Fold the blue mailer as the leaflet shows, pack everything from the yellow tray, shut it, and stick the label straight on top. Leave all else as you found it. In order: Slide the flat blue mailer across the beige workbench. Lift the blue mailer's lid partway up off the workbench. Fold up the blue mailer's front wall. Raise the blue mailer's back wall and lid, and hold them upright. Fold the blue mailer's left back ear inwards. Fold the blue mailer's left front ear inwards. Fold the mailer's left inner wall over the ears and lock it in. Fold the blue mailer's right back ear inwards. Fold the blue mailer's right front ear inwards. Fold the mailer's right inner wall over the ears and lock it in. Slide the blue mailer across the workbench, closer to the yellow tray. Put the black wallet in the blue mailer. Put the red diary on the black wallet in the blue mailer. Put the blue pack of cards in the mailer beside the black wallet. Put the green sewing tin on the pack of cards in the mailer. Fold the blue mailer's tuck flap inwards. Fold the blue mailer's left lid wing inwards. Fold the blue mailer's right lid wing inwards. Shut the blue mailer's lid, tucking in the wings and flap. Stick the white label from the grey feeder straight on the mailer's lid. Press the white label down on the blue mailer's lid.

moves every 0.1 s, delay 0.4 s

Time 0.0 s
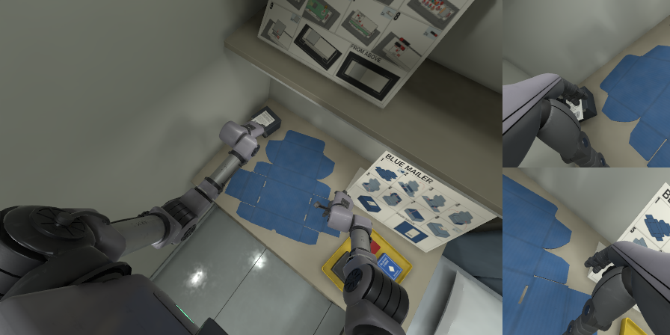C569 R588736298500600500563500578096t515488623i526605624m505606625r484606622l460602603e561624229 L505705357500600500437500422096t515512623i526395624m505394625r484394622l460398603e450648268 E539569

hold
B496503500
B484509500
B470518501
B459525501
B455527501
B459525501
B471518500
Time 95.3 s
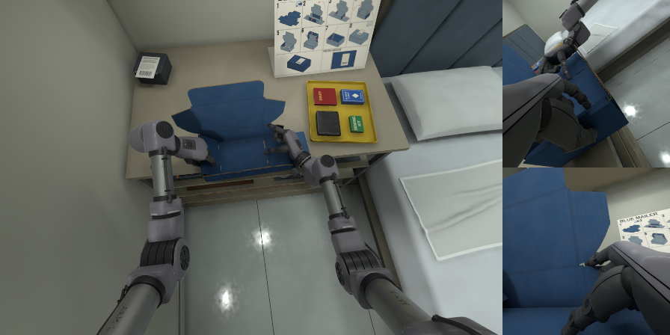C569 R517683349418545535504444583065t517495624i526606624m505544574r489540566l473537560e567648238 L458678322505600501401505486013t515464624i524417625m505456571r489460564l473462557e450638245 E491569

Ri501506497 Lt501486495i499511498
Ri501505497 Lt501484495i499511499r500500499
Lt501483494i499512498
Lt502482494i499513498m500500499r500499499l500500499
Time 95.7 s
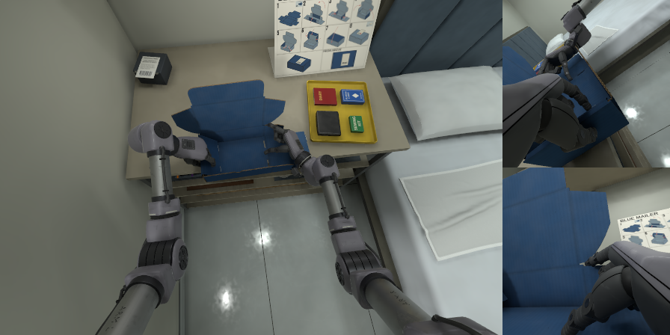C569 R517683349418545534504444583065t517495624i526607624m505544574r489540566l473537560e567648238 L458678322507600501401507486011t515464624i523420626m505456570r489459562l473462556e450638245 E491569

Lt502481493i499513498r500499499
Lt502480492i499513497
Lt502479491i499513497m500500499r500500499
Lt502479491i499513497l500499499
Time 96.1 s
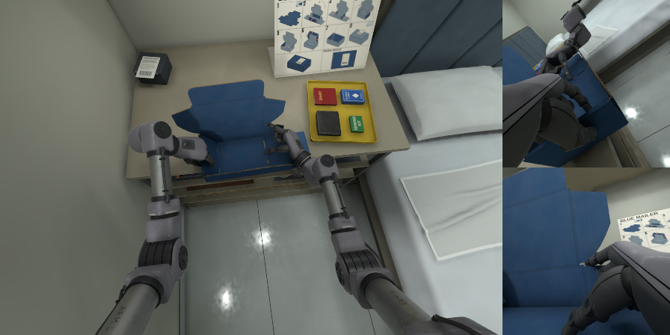C569 R517683349418545534504445583065t517495624i526607624m505544574r489540566l473537560e567648238 L457678322507600500401507486007t515462624i523424625m505456569r489459561l473462555e449638245 E491569

Lt503476490i499515496m500500499r500500499
Ri501505498 Lt503476490i499515496
Lt503476489i499515496m500500499
Ri501505497 Lt503475488i499516495r500500499
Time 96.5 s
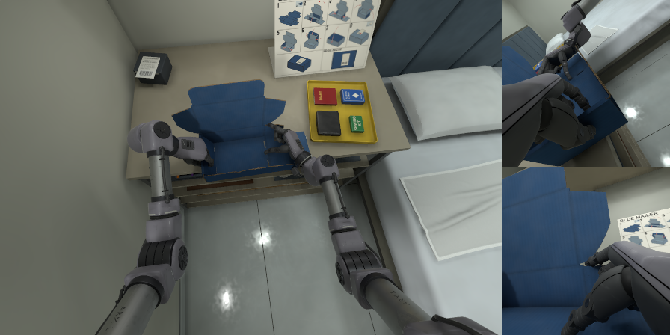C569 R517683349418545535504445583065t517495624i526607624m505544574r489540566l473537560e567648238 L457678322506600500401506486002t515459623i523429625m505456568r488459560l473462555e449638245 E491569

Lt504474488i499517495l500500499
Lt504473487i499518494m500500499
Ri501504498 Lt504472486i499519494r500499499
Li498520493
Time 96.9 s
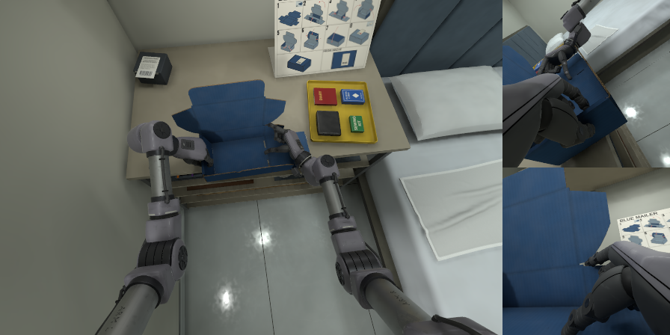C569 R517683349418545535504445583065t517495624i526607624m505544574r489540566l473537560e567648238 L457678322506600500401506486000t514458623i523430625m505456567r488459559l473461554e449638245 E491569

Rt484491495 Lt504471485i498521493m500499499
Lt504470484i498522492r500500499l500499499
Lt505469483i498523492
L504499500501500499500t505468482i498524491m500500499
L504499499501500498500t506467482i498525491
L504499499t506466481i498526490m500500499
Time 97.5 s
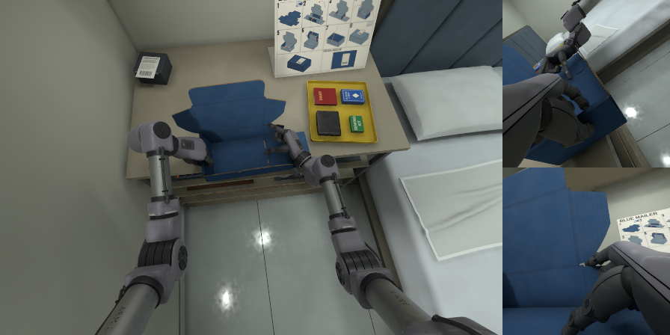C569 R517683349418545535505445583065t517495624i526606624m505544574r489540566l473537560e567648238 L457678322506600500401506486000t514457623i523430625m505455565r488458558l472461553e449638245 E491569

Ri501506497 L504499499500500498500
Lt506465480i498527489m500500499r500499499l500500499
hold
hold
L504499500t506466481
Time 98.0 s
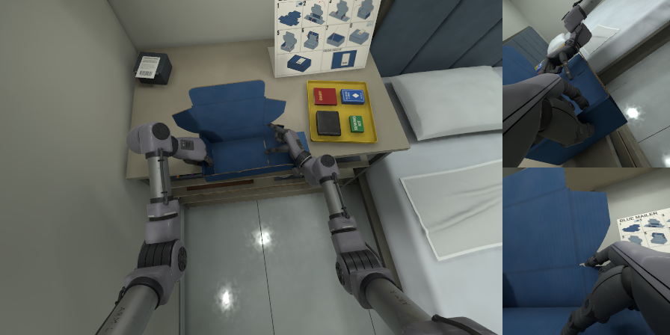C569 R517683349418545535504445583065t517495624i526606624m505544574r489540566l473537560e567648238 L457678322507600501401507485000t514457623i522431624m505455564r488458557l472460552e449638244 E491569

L504498500
hold
Ri501507497
hold
hold
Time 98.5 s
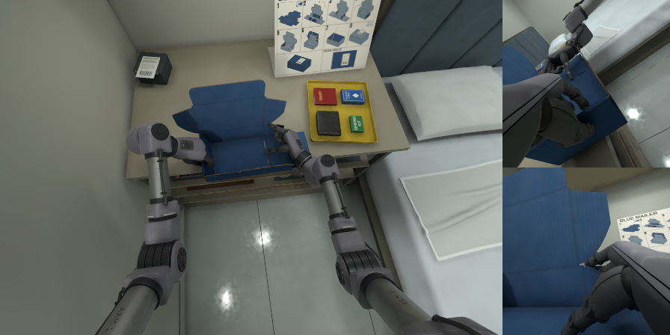C569 R517683349418545534504445583065t517495625i526606624m505544574r489540566l473537560e567648238 L457678322508600501402508484000t513457623i523431624m505455563r488457556l472460551e449638244 E491569

L504498500
hold
L504498500
Ri501505497
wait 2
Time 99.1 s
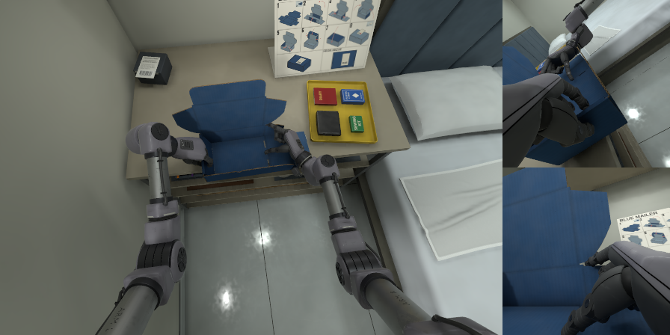C569 R517683349418546534504445583065t517495625i526607624m505544574r489540566l473537560e567648238 L457678322508600501402508484000t513457623i523431624m505455563r488457556l472460551e449638244 E491569

L503498501
L503497501
hold
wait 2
L504504501500501503500
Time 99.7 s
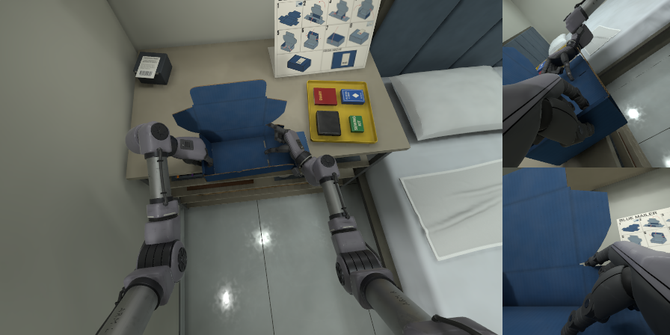C569 R517683349418545535505445583065t517495625i526607624m505544574r489540566l473537560e567648238 L457677322508600501402508484000t514457623i523431625m505455563r488457556l472460551e449638244 E491569

Ri501505497 L505508501499501507500
L506508500498501509500
L506506500498501509500
L506506499499501510500t506467481
L506508499499501510500
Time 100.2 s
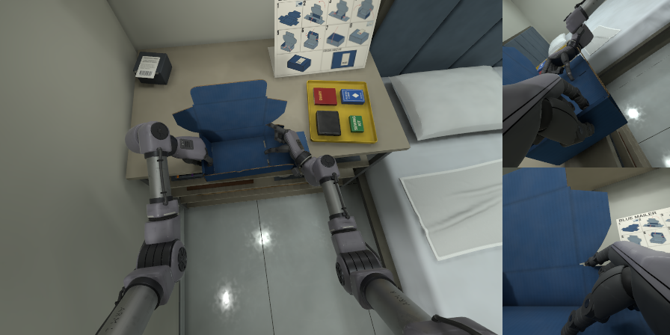C569 R517683349418545535505445583065t517495625i526606624m505544574r489540566l473537560e567648238 L457677322506600501401506484000t514457623i523431624m505455563r488457556l472460551e450638244 E491569

Ri501506497 L505509499498501508500t507465480i498528489
L504511499498501506500
Ri501507497 L503512498499501504500
L502513498
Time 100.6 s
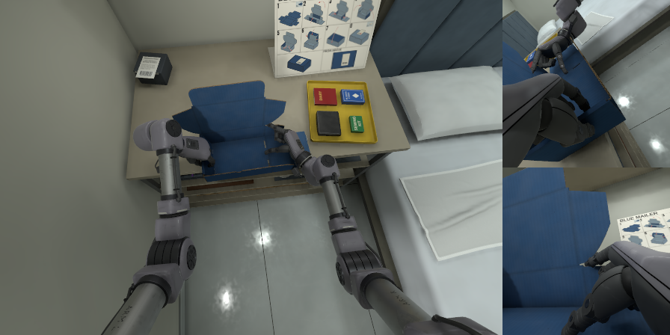C569 R517683349418546534504445583065t516495625i526606624m505544574r489540566l473537560e567648238 L457679322494600499401494484000t514458624i522432624m505455563r488457556l472460551e456637245 E491569

hold
hold
Lt506465481i498523492
Lt505470486i499517495
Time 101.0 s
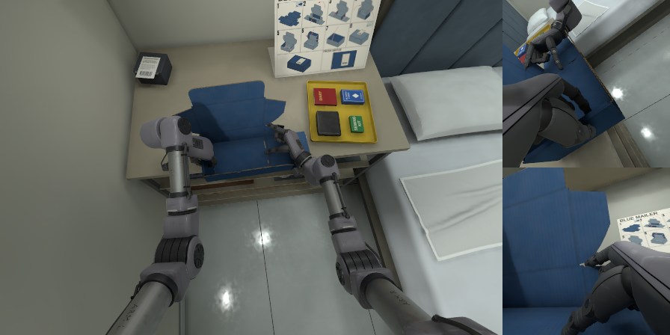C569 R517683349418545534504445583065t516495624i526606624m505544574r489540566l473537560e567648238 L458679322486599497402486485001t514461624i522433623m505455563r488457556l472460551e460636246 E491569

Lt504474488i499513497
Lt503477490i499511498
L502513497t503479492i499509499
Lt503480492i500507499
Ri501506497 Lt502481493i499506499
Lt502482493
Lt502478492i499509499
